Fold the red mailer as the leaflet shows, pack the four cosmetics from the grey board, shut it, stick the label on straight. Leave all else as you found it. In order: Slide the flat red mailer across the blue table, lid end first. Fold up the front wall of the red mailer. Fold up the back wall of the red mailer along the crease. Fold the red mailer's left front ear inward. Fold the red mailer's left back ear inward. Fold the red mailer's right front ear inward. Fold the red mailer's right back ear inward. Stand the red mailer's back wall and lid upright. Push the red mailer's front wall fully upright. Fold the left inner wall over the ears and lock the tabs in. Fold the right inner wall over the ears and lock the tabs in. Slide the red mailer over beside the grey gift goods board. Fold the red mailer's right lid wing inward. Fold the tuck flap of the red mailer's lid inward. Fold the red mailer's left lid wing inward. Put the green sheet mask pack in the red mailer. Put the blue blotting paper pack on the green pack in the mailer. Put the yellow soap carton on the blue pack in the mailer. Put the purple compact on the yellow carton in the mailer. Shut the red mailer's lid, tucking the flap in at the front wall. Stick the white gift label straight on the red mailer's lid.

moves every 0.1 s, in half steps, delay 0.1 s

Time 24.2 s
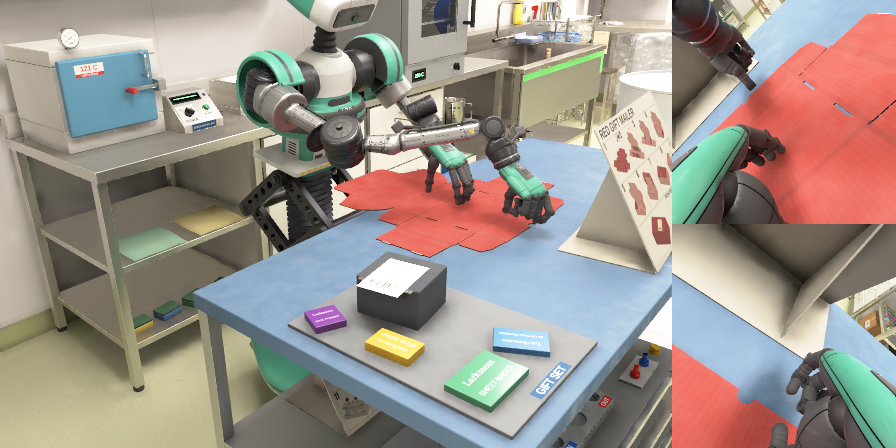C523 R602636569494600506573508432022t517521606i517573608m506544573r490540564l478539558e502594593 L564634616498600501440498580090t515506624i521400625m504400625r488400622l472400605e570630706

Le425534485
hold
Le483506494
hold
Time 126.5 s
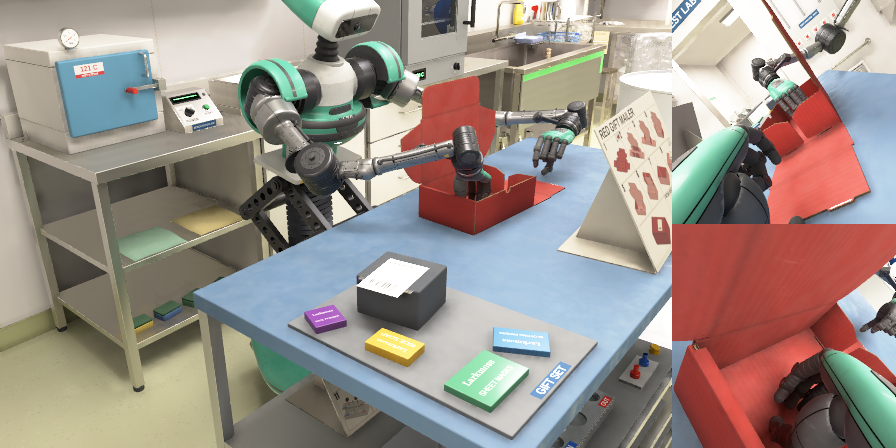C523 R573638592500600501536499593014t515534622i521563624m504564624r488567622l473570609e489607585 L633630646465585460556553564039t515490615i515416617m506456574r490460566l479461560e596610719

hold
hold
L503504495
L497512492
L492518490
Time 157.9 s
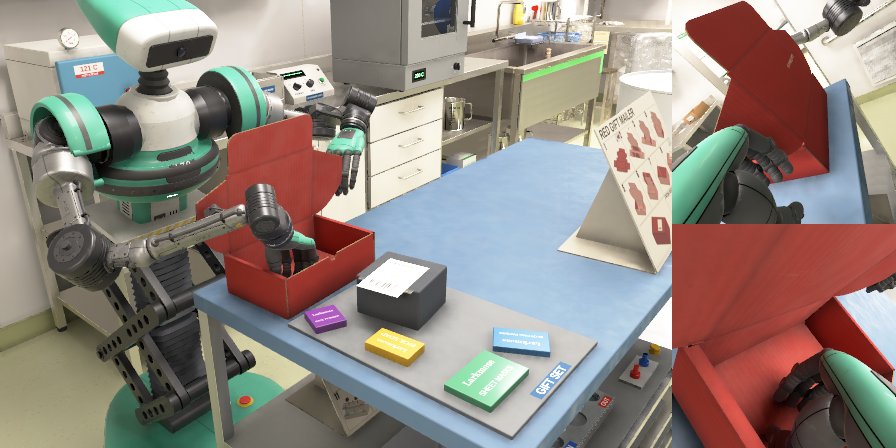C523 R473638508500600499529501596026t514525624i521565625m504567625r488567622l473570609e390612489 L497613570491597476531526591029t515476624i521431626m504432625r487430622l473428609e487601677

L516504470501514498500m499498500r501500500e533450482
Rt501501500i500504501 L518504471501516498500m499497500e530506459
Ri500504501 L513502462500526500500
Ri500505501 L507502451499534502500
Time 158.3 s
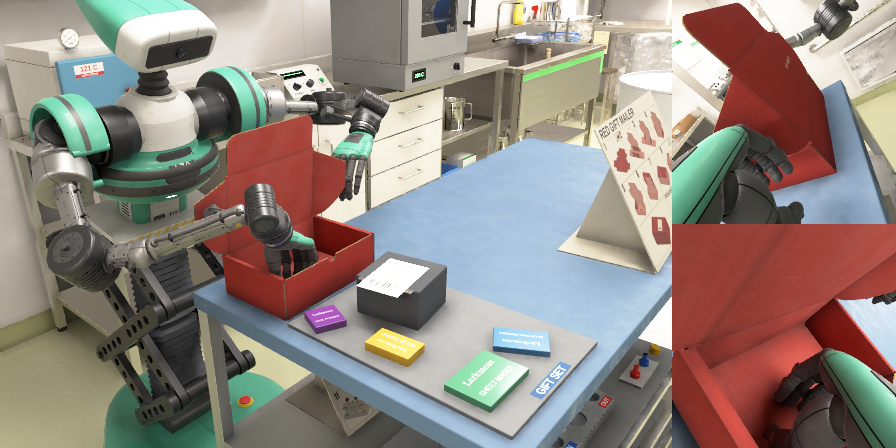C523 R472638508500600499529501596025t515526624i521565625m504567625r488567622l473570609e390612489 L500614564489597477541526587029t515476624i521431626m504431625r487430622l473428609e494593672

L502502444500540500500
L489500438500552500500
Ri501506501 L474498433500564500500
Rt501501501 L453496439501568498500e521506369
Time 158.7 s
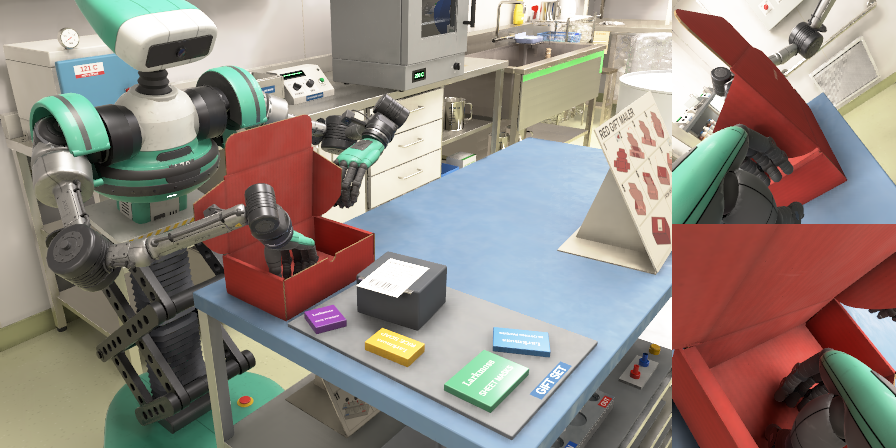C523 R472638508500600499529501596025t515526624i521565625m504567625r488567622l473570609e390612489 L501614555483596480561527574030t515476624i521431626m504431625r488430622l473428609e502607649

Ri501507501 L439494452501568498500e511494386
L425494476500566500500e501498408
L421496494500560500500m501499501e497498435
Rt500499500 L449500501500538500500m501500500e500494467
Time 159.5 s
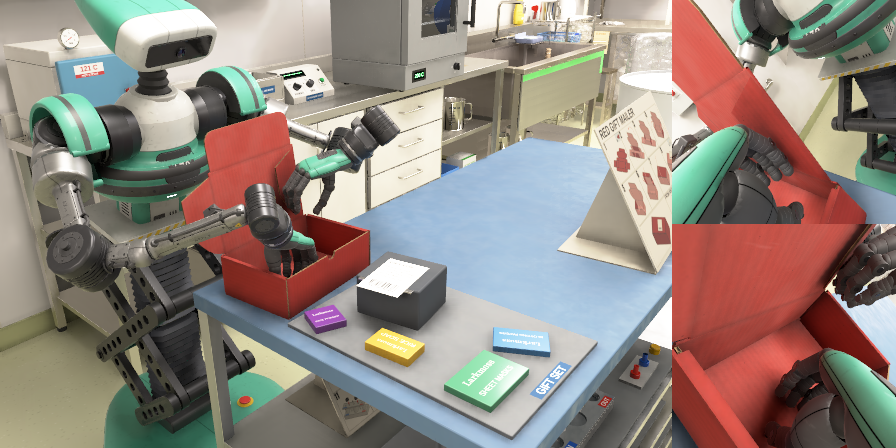C523 R472638508500600499529501596026t516528624i521571626m504567625r488567622l473570609e390612489 L481612545474597496596526514029t515476624i521433625m504430625r488430622l473428609e504607620

Ri499498500 L521502492500490500500i500496501
Rt499497500 L540502485500482500500i500496501
Rt499497500i500498500 L550502483502476501500
Ri500497500 L547502480501478498500i500499500
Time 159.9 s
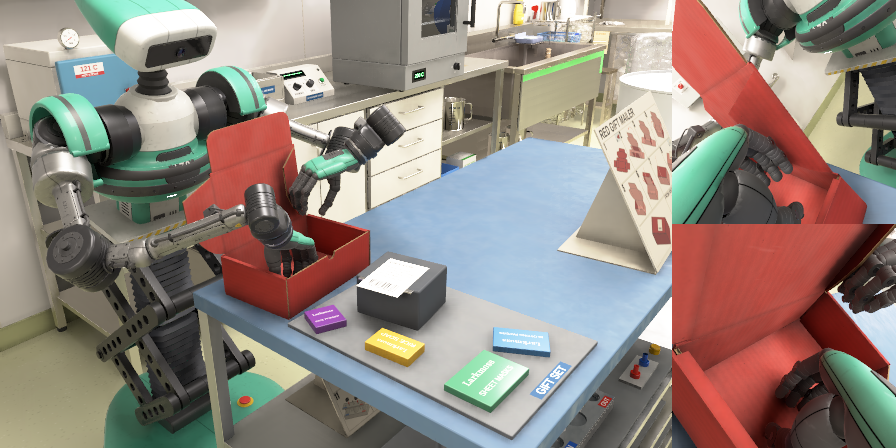C523 R472638508500600500529500596026t516527624i521570626m504567625r488567622l473570609e390612489 L486612543475597494594526521030t515476624i521430626m504431625r488430622l473428609e505606621

L527498466505486485500i500502500
L504494453508496473500
Ri499497500 L493494448511500467500i500502500
Rt499499501 L492498450511500467500
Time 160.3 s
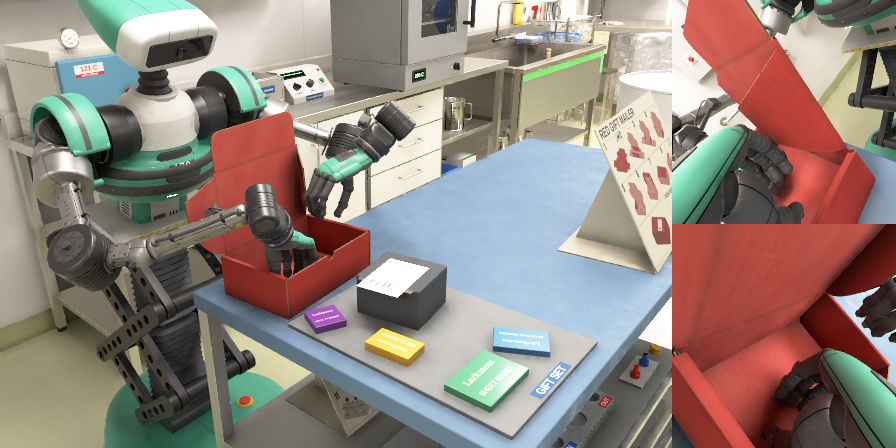C523 R473638508500600500529500596028t515525624i521569626m504567625r488567622l473570609e390612489 L492612536484599495593516532030t515476624i521430626m504431625r488430622l473428609e505603616

L493512462506500478500
Ri500496499 L493530477
L495556487
R502502496499502502500t499497500i500499499m500502500r500503500l500503500 L495578491
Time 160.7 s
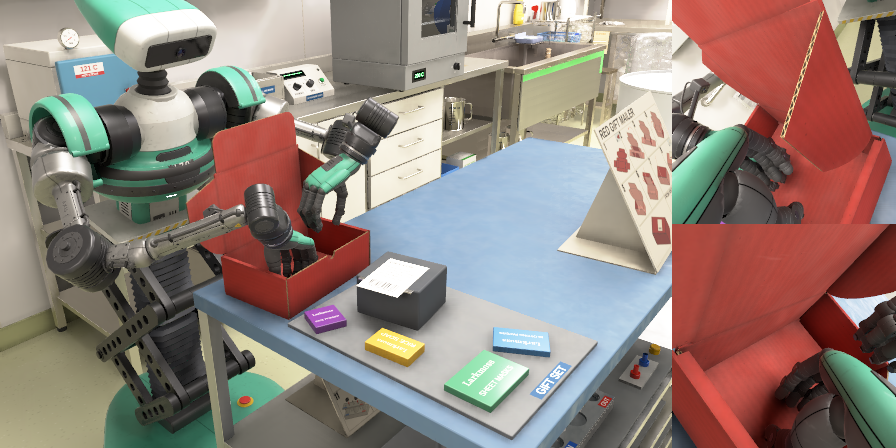C523 R472637508500600500529500596027t515526625i520568626m504567625r488567622l473570609e390612489 L491615529500600500595500532030t515476624i521431626m504431625r488430622l473428609e504599608

R503456488502510501500t499490500i500508500m500508500r500508500l500508500 L494588493
R504402478503520499500t499487499i500510500m500509500r500509500l500509500 L494582495e492528512
R496374465507530494500t500493499i500509500r500506500 L495560497
R485378451514536489500t501498500m500504500r500506499 L494540499r499497500
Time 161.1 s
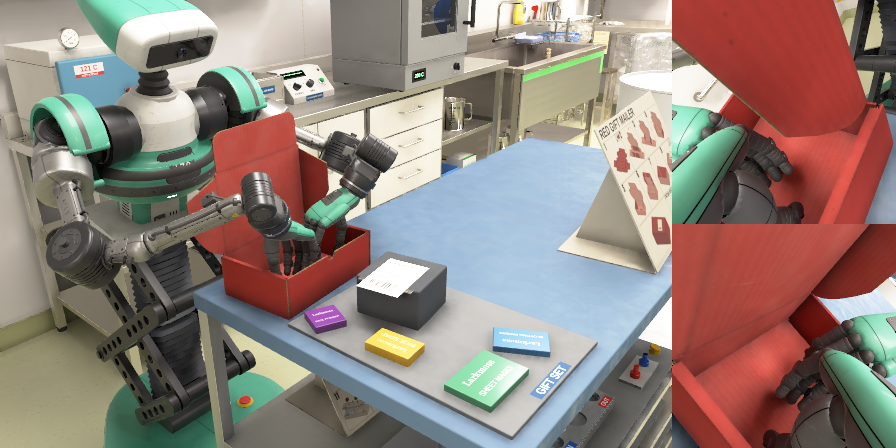C523 R473628505500600500536500593039t514518625i521572625m504573625r488572622l473576609e390609488 L490632527499600500595501532030t515476624i521431626m504431625r488433621l473428609e503606610

R466398427524546482500t501502500r500502500 L496526498
R452412414531554475500r500501500 L496524498
R439414417535560468500 L498526499
R433412431536564464500 Li500499500
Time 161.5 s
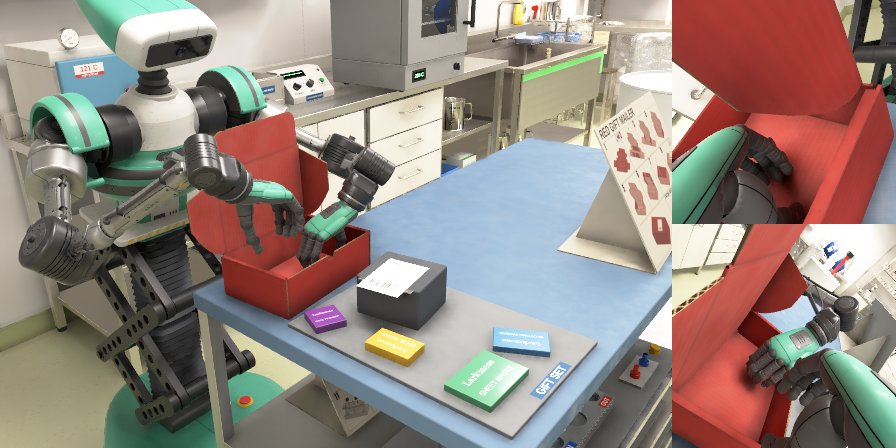C523 R468605492515598514563480575044t515517624i521576625m504577625r488577622l473579609e380606482 L489636526500600499595500532030t515477624i521432625m504431625r487430621l473428609e502608611

R431416455541564468500e372526505 Li500498500
R438424478548558478500 Lt500497500
R450440503561546497500 Li500497500
R463456523574534517500
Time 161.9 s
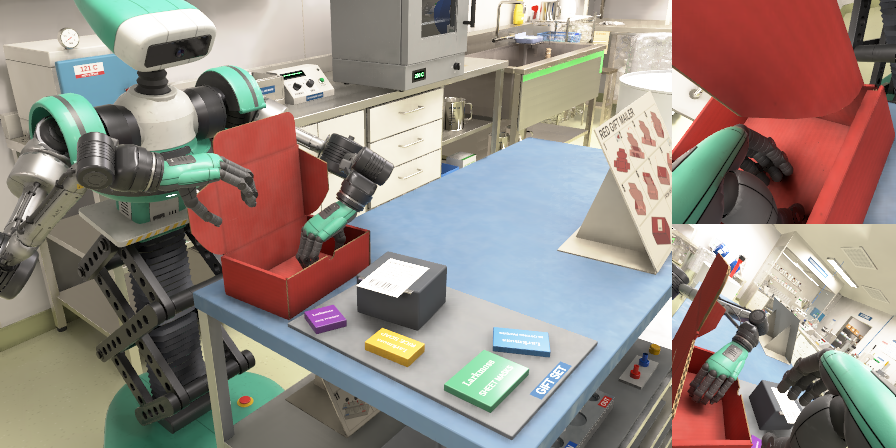C523 R454586483545585528580448530044t515517624i521577625m504577625r488577622l473579609e354611483 L489636526501600499595499532031t515478624i521432625m504431625r487430621l473428609e502608610

R470466532582524527500 Lt500496500
R472470536586520529500 Lt500497500
R472474538587520531500 Lt500494499i500501500m500501500
R471476539589520532500e442488515 Lt500490498i500504499m500503499
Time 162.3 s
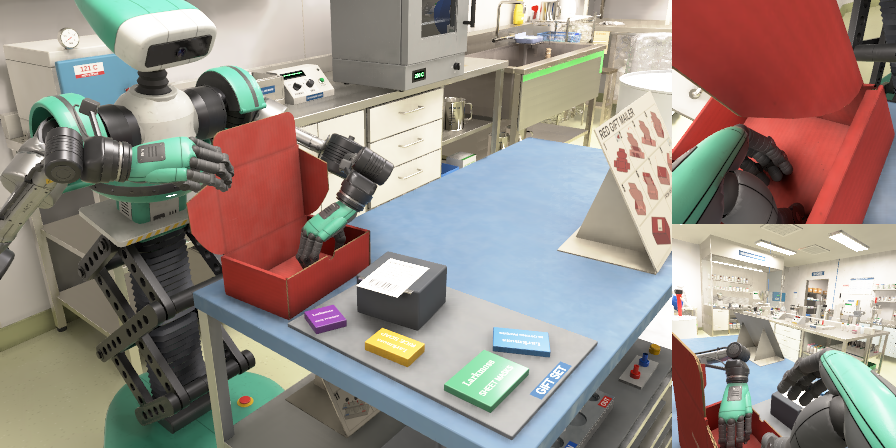C523 R446577491543565562589459482044t515517624i521577625m504577625r488577622l473579609e344611485 L489636526501600499595499532031t515477624i521431625m504430625r487430621l473428609e502608610

R471476539590518530500e436488519 Lt501487497i500505499
R473478538581518529500e441492523 Lm500503499
R485488524551510519500e466496515
R495494506519502507500
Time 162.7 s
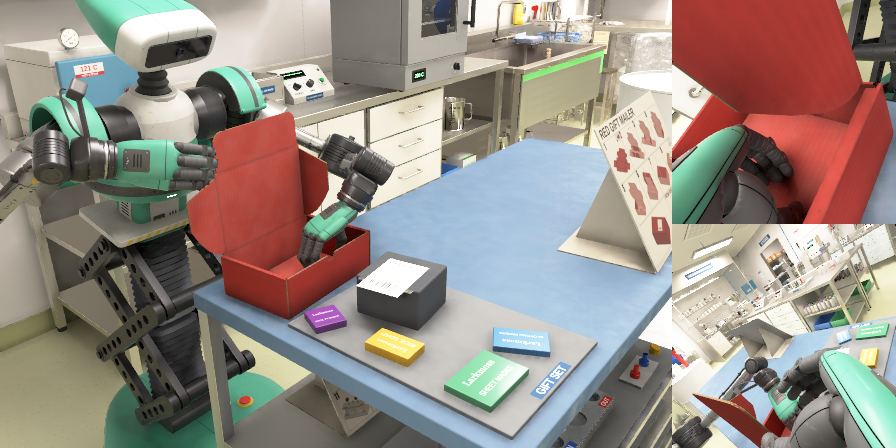C523 R439570501543527586589501455044t515517624i521577625m504577625r488577622l473579609e331609489 L490637526501600499595499532027t516475624i521434624m504433624r487430621l473428609e502608610

Lt500492499
R503500497500500500500 Lt500495500i500500501
Lt500498500m500499501
R505502503 L500522500502500501500t500502501i500498501m500498501
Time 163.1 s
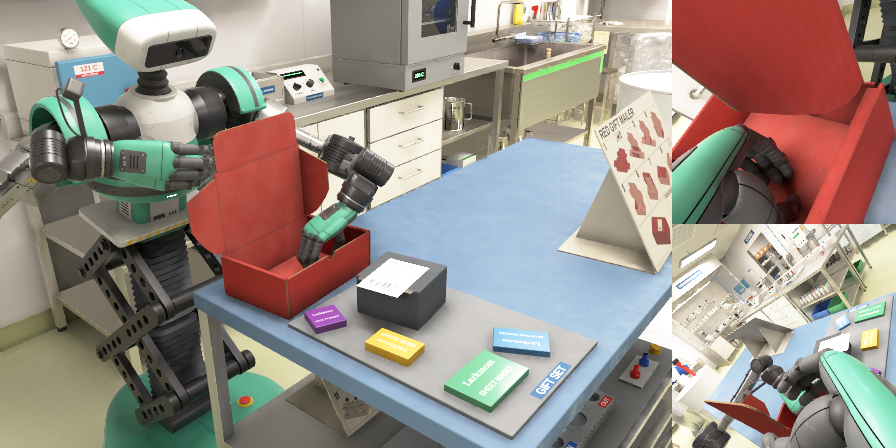C523 R439569502544521588589507454044t515517624i521577625m504577625r488577622l473579609e329609490 L489637526500600499595500532018t516468622i521436623m504434624r487430621l473428609e502608610

R526504525500498500500 Lt499503501i500497501
R548504549500496500500t500502500i500498500m500497500r500497500l500497500 L502522501t499504501i500496501m500497501
R546502548500496500500t500505500i500496500m500495500r500495500l500495500
R533502533r500495500l500495500 Lt499505501
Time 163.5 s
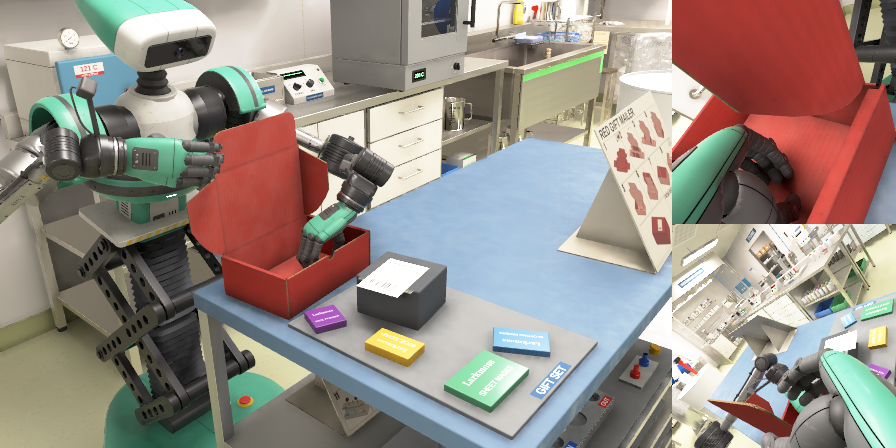C523 R442570506543521588589507455044t515517624i521577625m504576625r488577622l473579609e332608488 L489637526500600500595500532018t516469622i521437624m504434624r487430621l473428609e502608610

R523502522t500504500i500496500m500495500r500495500l500495500 Lt499506502i500495502
R518500519t500503500i500496500m500495500r500495500l500495500
R517500516t500503500m500495500r500495500l500495500
R516502512501500503500t500503500i500496500m500495500r500494500l500495500
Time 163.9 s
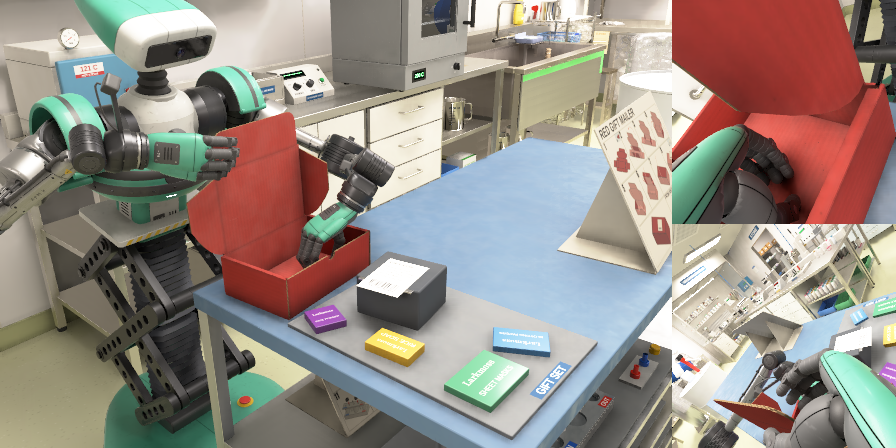C523 R448570514541521589590507457033t515522624i521571625m504570625r488570622l473572609e335607486 L489637526500600500595500532018t516469622i521437624m504434624r487430621l473428609e502608610

R515502507t500504500i500496500m500495500r500494500l500495500
R514500502t500504500m500495500r500494500l500495500
R512502499501500503500t500504500i500496500m500495500r500494500l500495500
R509502495503500503500t500504500i500496500m500495500r500494500l500495500
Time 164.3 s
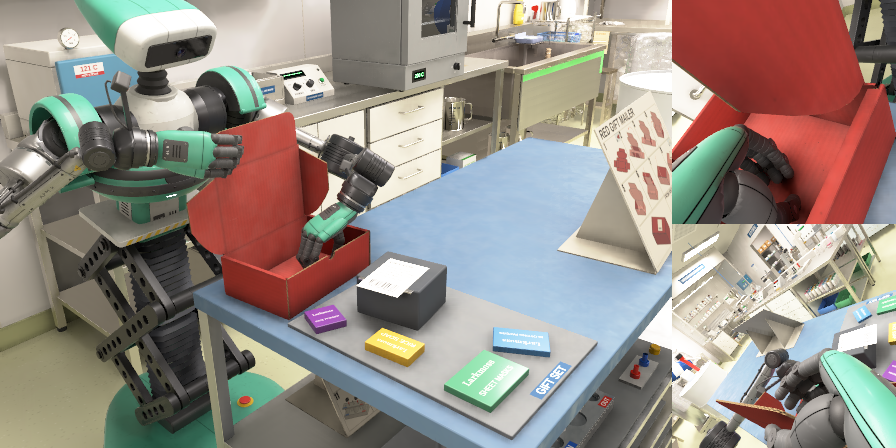C523 R451570516541521589590508457023t515526624i521567625m504564625r488563622l473566609e338606484 L489637526500600500595500532018t516469623i521437624m504433624r487430621l473428609e502608610

R510502493505502509500t500504500m500495500r500494500l500495500 Lt499506502
R513502491507502514500t500504500i500496500m500495500r500494500l500495500
R519504487511502523500t500504500i500496500m500495500r500494500l500495500
R524508480518502533500t500504500m500495500l500495500
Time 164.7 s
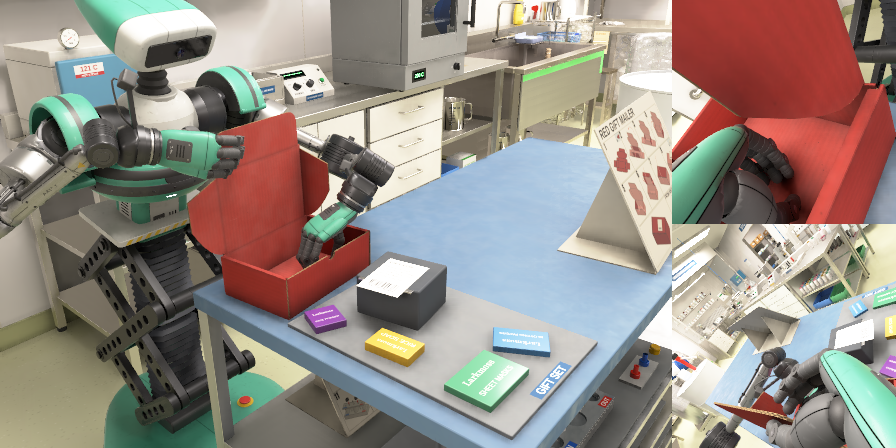C523 R452570516540521589589515456014t515531624i521562625m504558625r488556622l473560609e340605483 L489637526500600500595500532018t516468623i521437624m504433624r487430621l473428609e502608610

R531510477524504544500t500505500i500496500m500495500l500495500
R534512474528504553500t499500500i500496500m500496500r500499499l500496500
R533516476530506558500
R530520479532506559500t500501499i500496500l500499500
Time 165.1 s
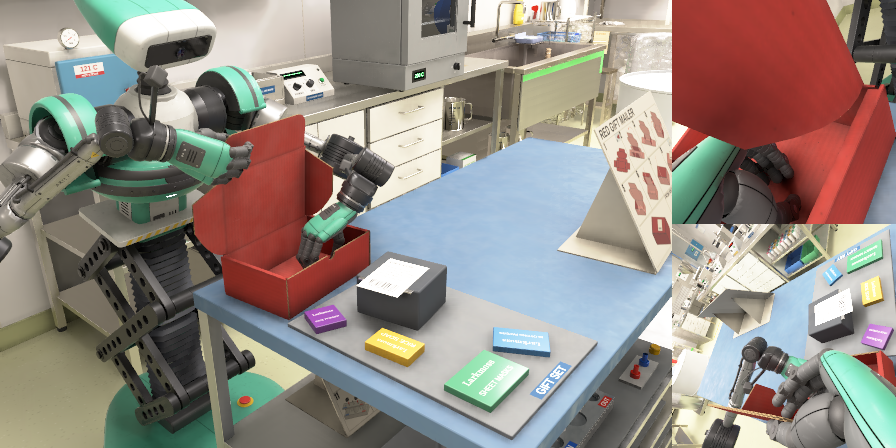C523 R458572511537517591578548460009t515531625i521558625m504552625r487554623l473554609e350601479 L489637526500600500595500532018t516468623i521437624m504433624r487430621l473428609e502608610

R524524480532506559500i500496500
R520526485534506560500i500496500l499499500
R516530490535506558500t501508499i500499500
R512532492535506558500t503523494i500494497m500496498r500497499l498497499
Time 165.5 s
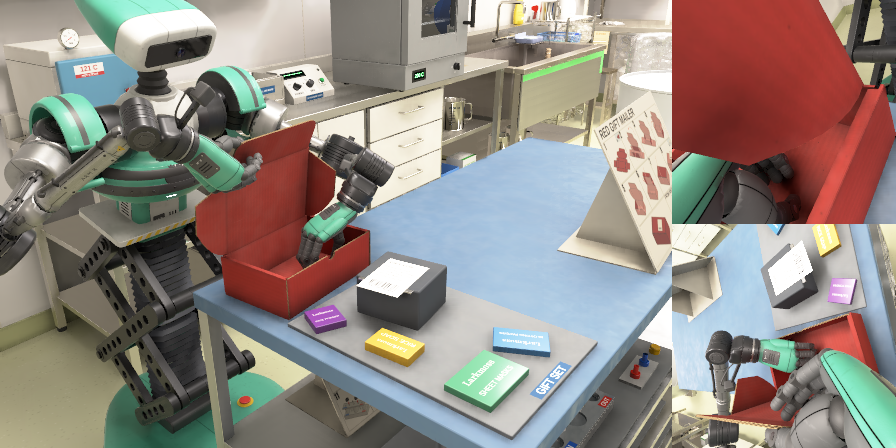C523 R462575508535512593552580470012t514525625i521554625m504551625r487553622l475555610e362596477 L489637526500600500595500532018t516468623i521437624m504433624r487430621l473428609e502608610

R509534495537506559500t504536487i499488494m501492496r501496498
R505536498538506557500t506544480i499484491m501490494r501495498l498497499
R501538503538506555500t505538482i499489494r501494497
R498534504538506555500t504535484i500490495m500489494l499497499
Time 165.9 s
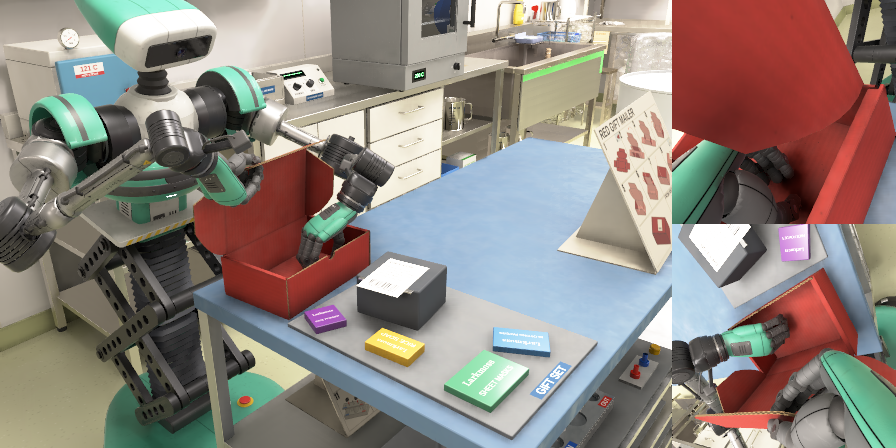C523 R464582506537501593507600496000t515534624i520546622m505549625r488553622l474554609e370595477 L489637526500600500595500532018t516468623i521436624m504433624r487430621l473428609e502608610

R496534505540506556500t503534484
R496530505534506546500t502526490i497492496m499491496r501496498l500498500
R498506504506502507500t501509497i502496498m499497498r500499500l500499500
R501478503474498466500t501499500i504499500m500501500r500501500l500501500e481488493
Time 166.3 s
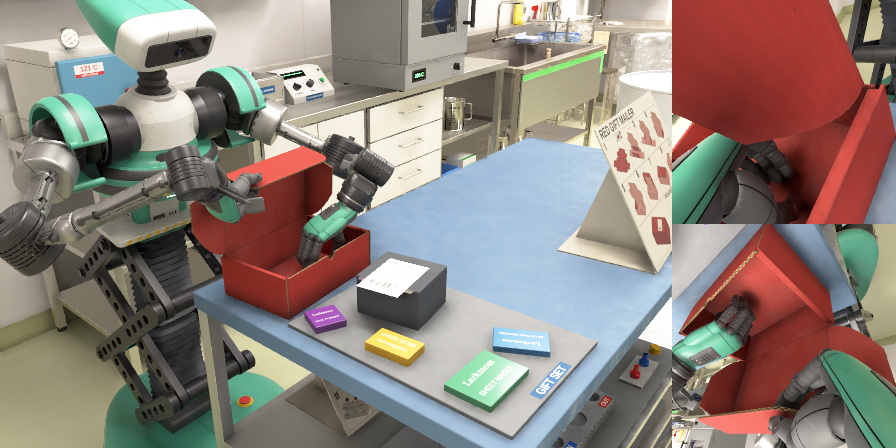C523 R463588507542492591473594520000t515535624i518547622m507549624r487552621l474553609e373598478 L489637526500600500595500532018t516468623i521437624m504433624r487430621l473428609e502608610

R501464503460496444500t501498500i503500500m501501500r500502500l500502500e471482491
R498462499458494439500i502502500m500502500r500503500l500502500
R488464488457492440500t501499499i502503500m500503500r500503500l500502500
R475466473461490442500t501496499i502509501m500509500r500508500l498509500
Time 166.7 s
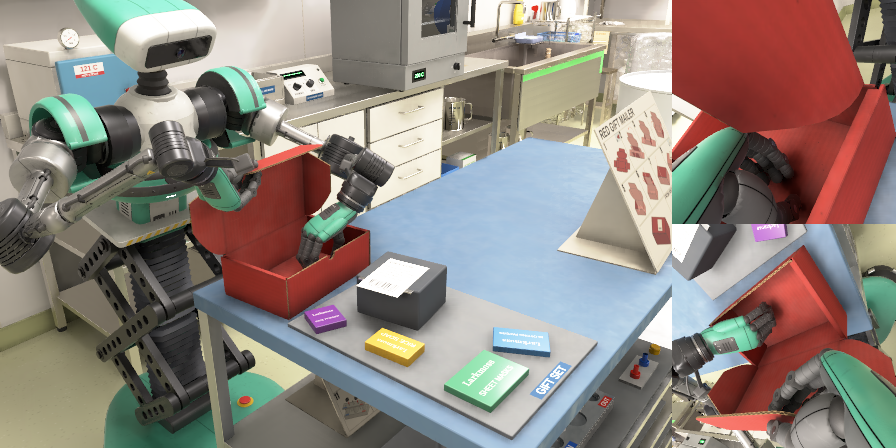C523 R462582508538500593503600499002t515531624i523547622m505550625r488554621l475555609e368595477 L489637526500600500595500532018t516468623i521437624m504433624r487430621l473428609e502608610

R456470451466488445500t500490500i502516503m500512500r500512500l497515500
R443476438465484446500t500490500i500517502m499513500r500510500l498515500
R450496451455478449500t499495501i498513502m499511501r500509500l499509500
R466516469441472451500t499501501i497507501m499507501l500504500
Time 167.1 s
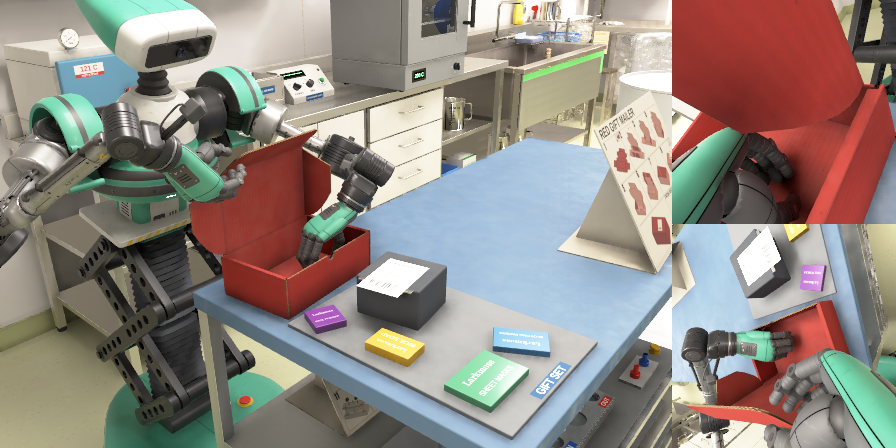C523 R453576499531511594545586475023t516523624i525561624m505562624r487565621l473568609e356595477 L489637526500600500595500532018t516468623i521436624m504433624r487430621l473428609e502608610

R474524479434468452500i497504501
R473526481432468451500t500502500m500502500e451500510
R472526480432468451500m500501500
R471526482434468452500
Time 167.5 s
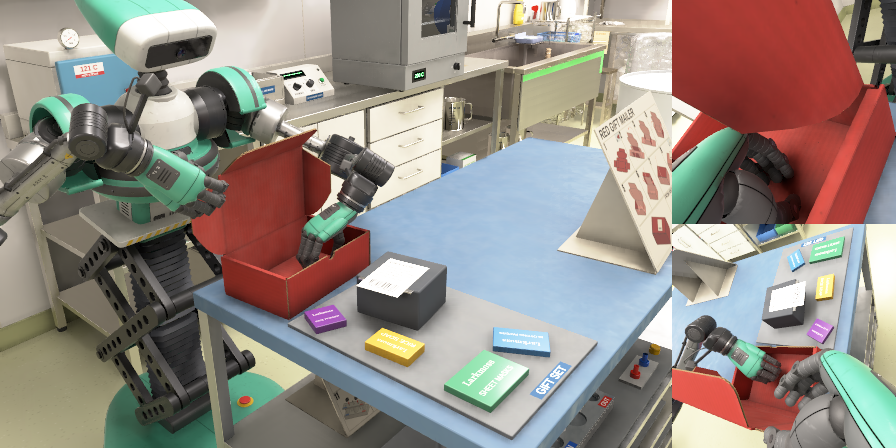C523 R445581494520545587578546458030t515524625i522569626m504569625r487569621l473572609e346596478 L489637526500600500595500532018t516468623i521436624m504433624r487430621l473428609e502608610

R471528482434468452500
R470530484434470452500
R472526485441472457500e420480534
R475524486449476463500e437490532
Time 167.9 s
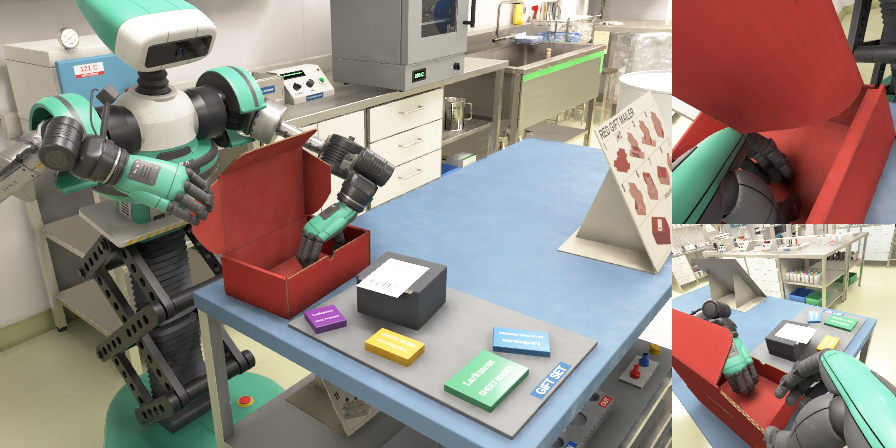C523 R438588489525574562595495468030t515524624i521569626m504569625r487570621l473572609e332596483 L489637526500600500595500532018t516468623i521436624m504433624r487430621l473428609e502608610

R476526489451476464500e473554534
R473532487444472459500e499612546
R466538484440470459500
R460550495444466474500
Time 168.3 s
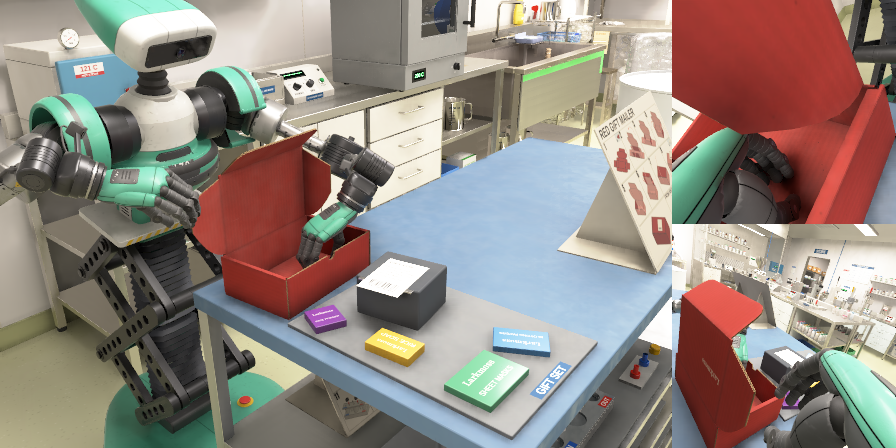C523 R433593486540584536591459497030t515524624i521569626m504569625r487570621l473572609e324606492 L489637526500600500595500532018t516468623i521436624m504433624r487430621l473428609e502608610

R459564512453464496500
R459576532466464522500
R467578547478470538500
R495556555488484532500
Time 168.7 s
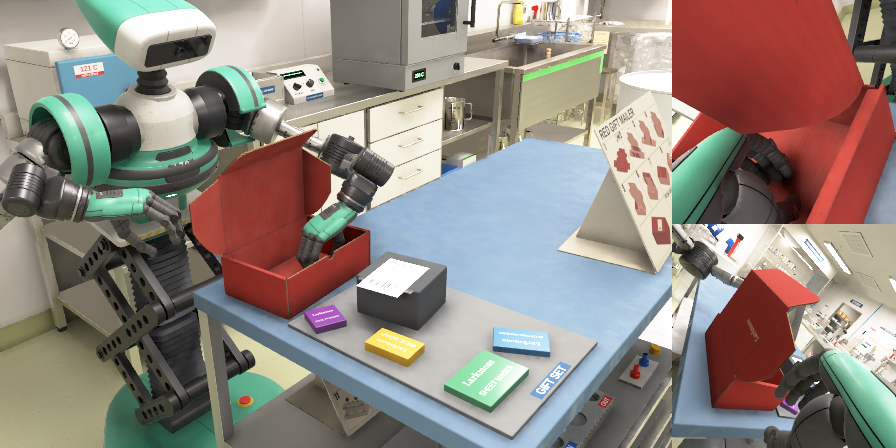C523 R425604487543589516583454531030t515524624i521569626m504569625r487570621l473572609e322617500 L489637526500600500595500532018t516468623i521437624m504433624r487430621l473428609e502608610

R526528545493494519500
R554510512498494508500
R570504477501490503500e551464442
R579506468502478501500r500502501e588504448
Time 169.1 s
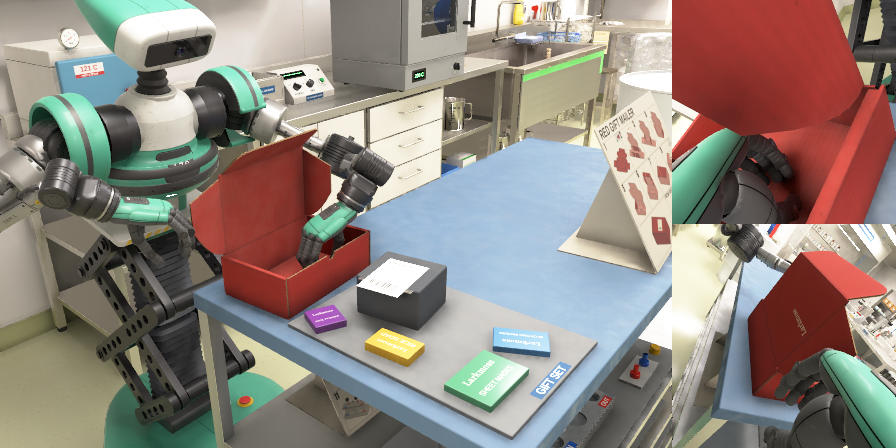C523 R424614497523597511586474544030t515524624i521569626m504569625r487569621l473572609e323609494 L489637526500600500595500532019t516468623i521437624m504433624r487430621l473428609e502608610

R582506474500468500500e617530457
R587504488500456500500r501502501
R588502501500444500500
R585498517500436500500m499502500
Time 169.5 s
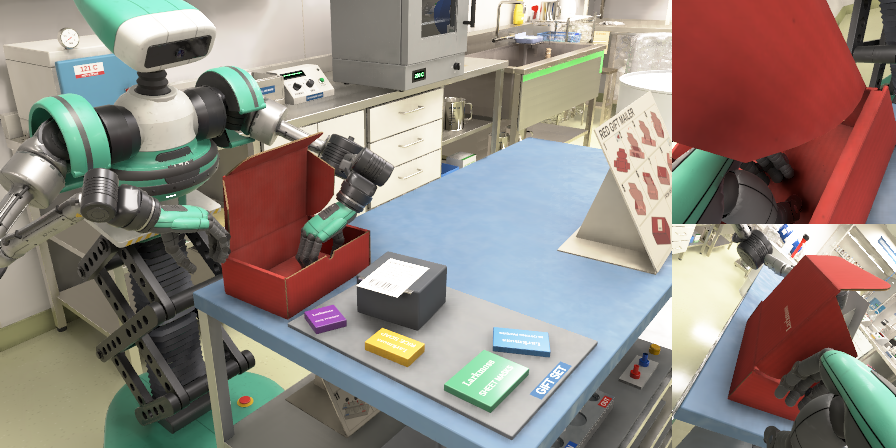C523 R439615491520597516577474558029t515524624i521569626m504568625r487570622l473572609e345612485 L489637526500600500595500532020t516469623i521436624m504433624r487430621l473428609e502608610

R576498531500432500500
R561496548499432497500
R544494562499432497500m500502500e596462502
R519494573500432500500e564450494
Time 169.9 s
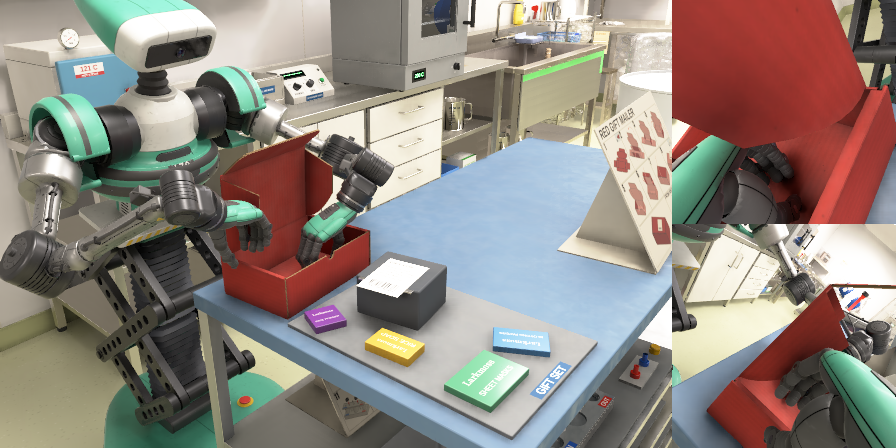C523 R456615498510597524536474590030t515524624i521569626m504569625r488570622l473572609e376611484 L489637526500600500595500532020t516469623i521436624m504432624r487430621l473428609e502608610

R495496577499436502500e541452492
R489500557500456500500e522472495
R495500524500482500500i500502500e507488499
Rm500499500
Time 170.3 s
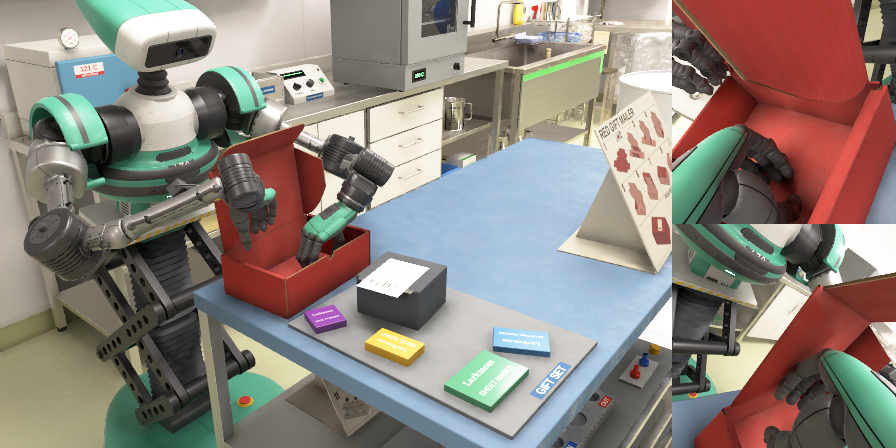C523 R457614512499597526497474597030t515524624i521567625m504570625r488570622l473572609e386602483 L489637526500600500595500532020t516469623i521436624m504432624r487430621l473428609e502608610

Ri500505500
R503502497
R518502480500512500500i500506501
R537504453500526500500i500506501
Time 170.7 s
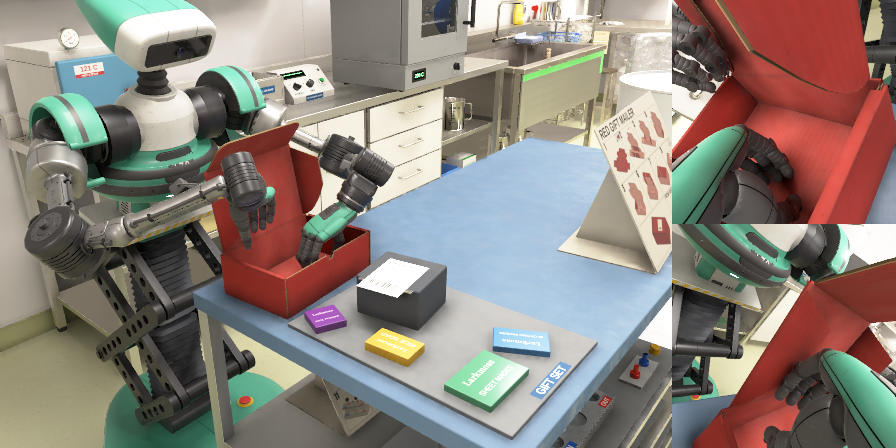C523 R456614513498597526493474596029t515524624i521568625m504570625r488570622l473572609e386602483 L489637526500600500595500532020t516469623i521436624m504432624r487430621l473428609e502608610

R538504427502540501500i500504501
R529502410500548500500
R505498399500556500500
R480492391500560500500i500499500e422492477
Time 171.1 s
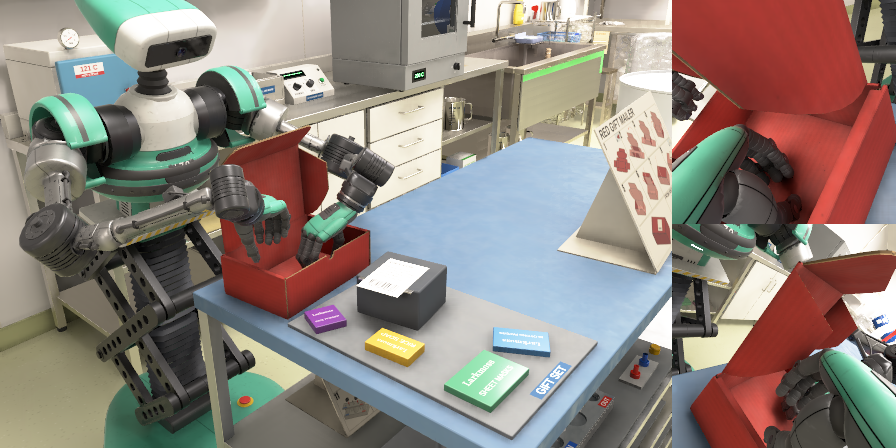C523 R463614497506597525522474594032t515524624i521572626m504570625r488570622l473572609e385600482 L489637526500600500595500532020t516469623i521436624m504432624r487430621l473428609e502608610

R452484394500560500500i500497500e398490477
R430478399500558500500t500499500i500499499m500502500r499501499l500501500 L502522501
R416470406499560502500t500493500i500505499m500507500r499507499l500507500 L503494503502498501500t499507501i500495501m500498501l500499500
R410464414497562503500t500487500i500512500m500512500r500512500l500513500 L503456503502496501500t499509501i500492501m500496501r500498500l500497500
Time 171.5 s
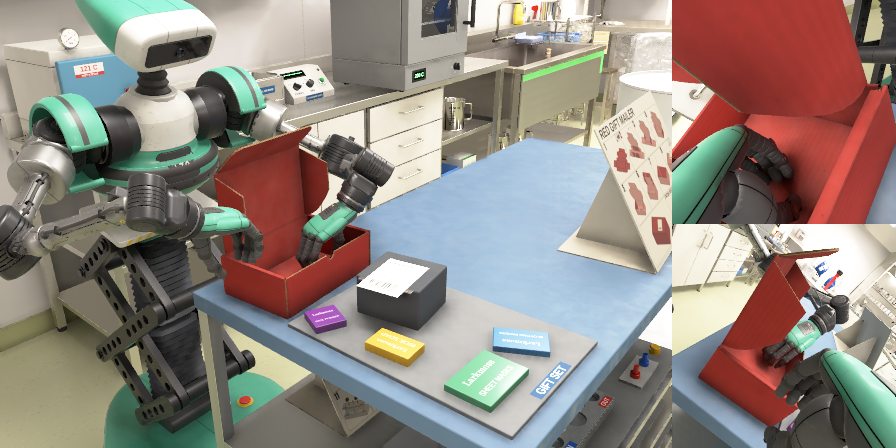C523 R452610475516597521561474575032t515524624i521571625m504570625r488571622l473573609e365598477 L489637526500600500595500532020t516469623i521436624m504432625r487430621l473428609e502608610

R406458423497564503500t500483500i500516500m500516500r500514501l500516500 L510416507499494502500t500509501i500493501m500495501r500496500l500495500
R399452431498566504500t500482500i500518500m500518500r500517500l500514498e372446524 L519398511498494499500t500502500i500499500m500499500r500499500l499500500
R398450435497568505500t500482500i500518500m500518500r500518500l500512497e378432534 L537402526497490503500t500505500i500495500m500495500r500496500l500496500
R402452435497566505500t500484500m500515500r500517499l500511495e389426545 L554414540496482509500t500510500i500491500m500491500r500491500l500493500
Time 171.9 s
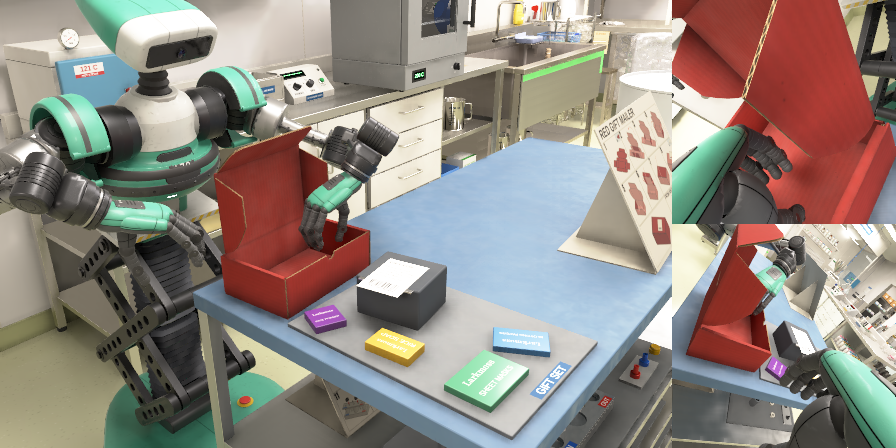C523 R431601458521597510590477538070t515505625i521590625m504589625r487589622l473590609e338591480 L492620528500600500593500536035t515478624i521428626m504428626r487427621l472425609e504603610

R433468454498546504500l499509496 L572436564491468514500t500515500i500485500m500485500r500486500l500485500
R472484480499520502500i500504500 L586454586486458520500t500518500i500483500m500483500r500484500l500484498e515496611
Rl500501500 L589470603485454524500t500519500i500482500m500482500r500484500l500484496
Rm500501500l500501500 L587474608484452521500t500517500i500482499m500482500r500483500l500487494
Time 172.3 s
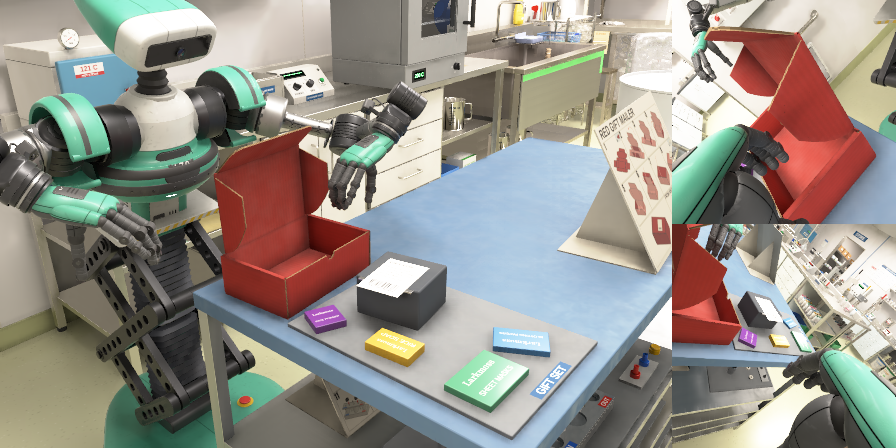C523 R420595450521598503597479512094t515492624i521601625m504601625r487602621l472601604e321580487 L507607543489599490580515558068t515494624i521411626m504411626r487412622l472408608e507599625

L579476611485454517500t500513499r500489500
L570478616487458514500r500492500
L563482617489462510500r500496500l499495498e462460630
L556486612488466508500e453434626
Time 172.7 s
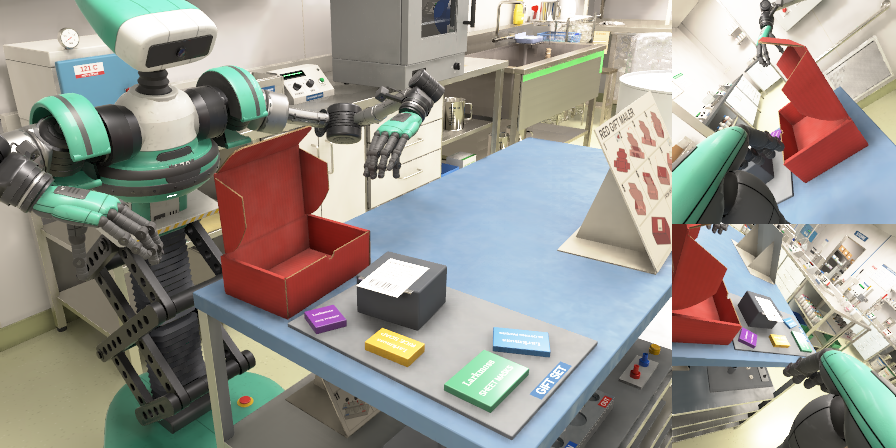C523 R420595450521598503597479512095t515492624i521602625m504602625r487602621l472601604e321580487 L523601567483595474554531578096t515510624i521396625m504396626r487397622l473400605e503598654

L550488602490470507500e446404612
L537488581494476504500e448368584
L531490567495480502500
L531492563495480502500
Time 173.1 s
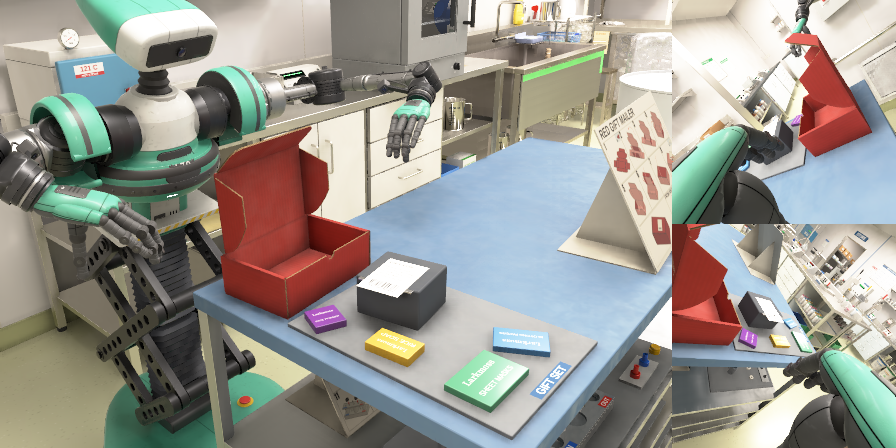C523 R420595450521598503597479512095t515492624i521602625m504602625r487602621l472601604e322580487 L533599586485592463536540585096t515510624i521396625m504396626r487395622l472397603e493577677

L524494548497486503500
L512498526499494502500
R502500501
hold
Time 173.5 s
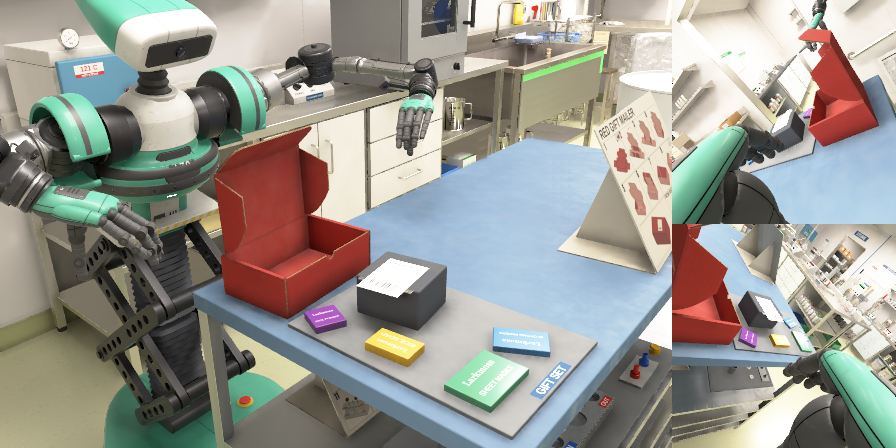C523 R420595450521598503597479512095t515492624i521602625m504602625r487602621l472601604e321580487 L537598594487591460528542586096t515510624i521396625m504396626r487395622l472397603e486563681

hold
hold
L498498499
L497496501
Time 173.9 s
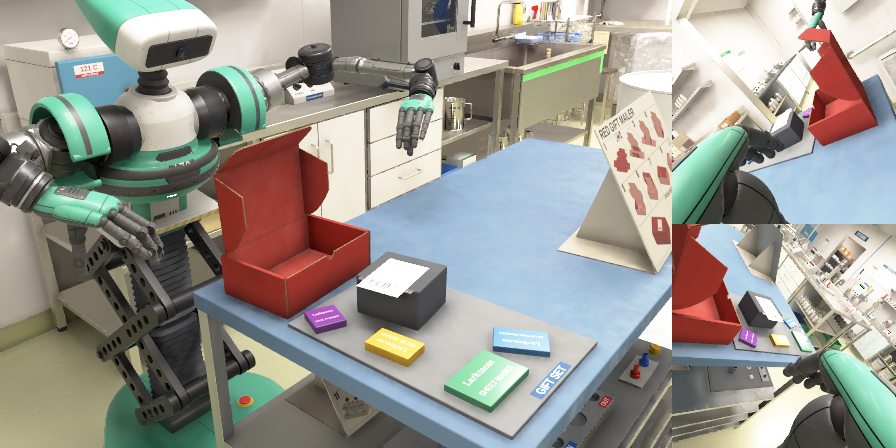C523 R420595450521598503597479512095t515492624i521602625m504602625r487602621l472601604e322580487 L537598594487591460528542586096t515510624i521396625m504396626r487395622l472397603e486563681

R498498499 L496496505
hold
L497498501
hold
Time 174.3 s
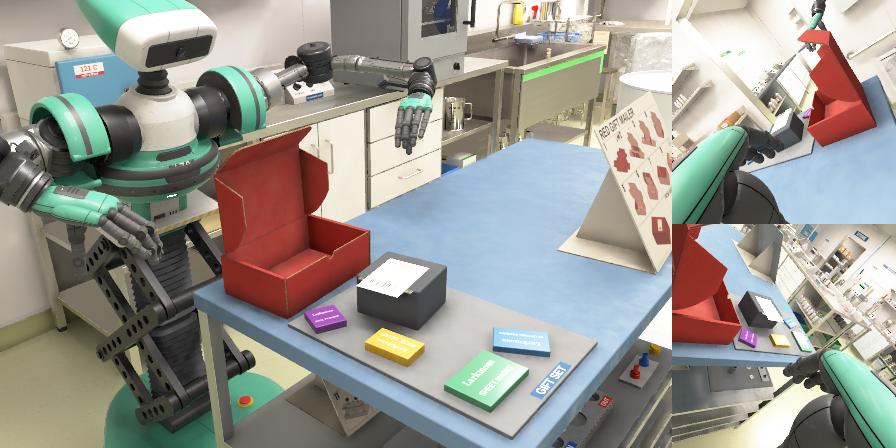C523 R420595450521598503597479512095t515492624i521602625m504602625r487602621l472601604e322580487 L536597595487591460528542586096t515510624i521396625m504396626r487395622l472397603e485562682

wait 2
Lr500502500
Lt500501500i501499500m500499500r500520500l501508504
Li502498500m501498500r501551485l504535506
Lt500502500m502498500r502559460l507560487
Lr503543447l506556458
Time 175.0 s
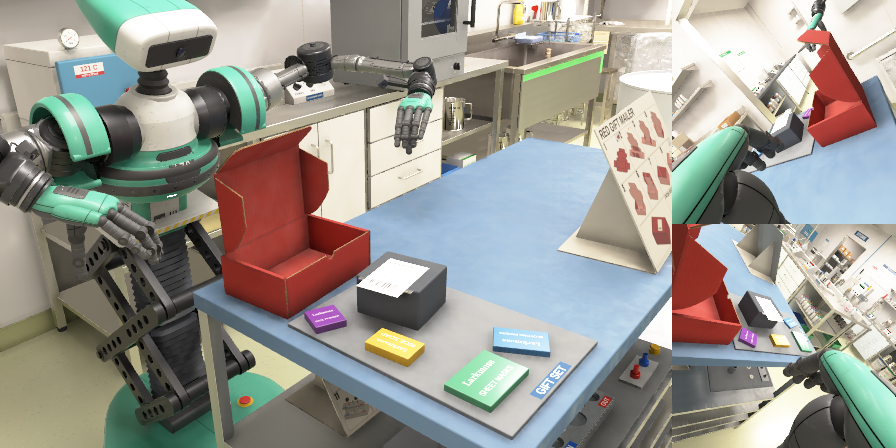C523 R420595450521598503597479512095t515492624i521602625m504602625r487602621l472601604e322580487 L536597595487591460528542586096t515511623i522395624m504395626r487418621l473407607e485562682

Lr501516459l502529454
Lr501502481l500505470
Ll501498489
Lr501500498l501500496
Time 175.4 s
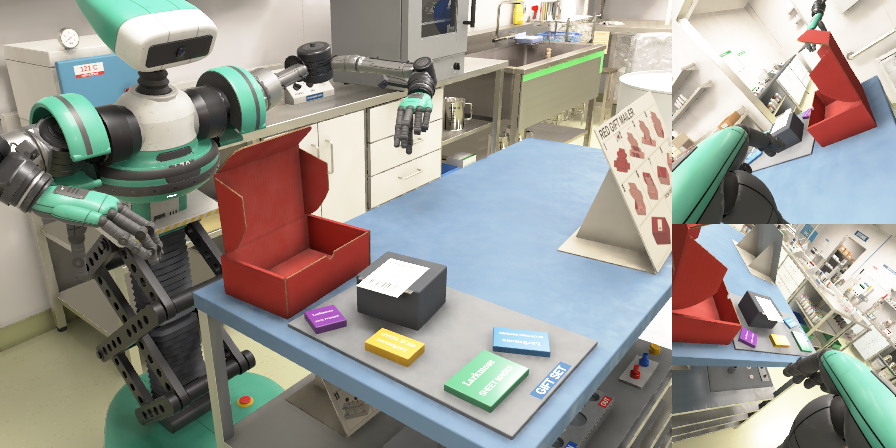C523 R420595450521598503597479512095t515492624i521602625m504602625r487602621l472601604e322580487 L536597595487591460528542586096t515512623i523396625m506394626r490460568l478461564e485562682

Rr500498500 Lr500500499
Rt500499500i501502500m501501500r500479500l500493503
Rt500497499i502503499m502503500r501449483l503466504
Rt500496499i503504499m502504500r502442458l507442484
